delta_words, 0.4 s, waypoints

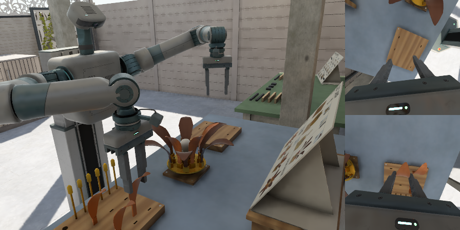R -122 406 593, 0 100 0, -57 1 -82, 45. L 193 331 1187, 0 100 0, -100 0 7, 73. Base. Camera 578, -2 34 94, 100 5 0

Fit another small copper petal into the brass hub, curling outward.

R right 7 up 113 away 28 cw 24 close 10 L right 0 B500500500
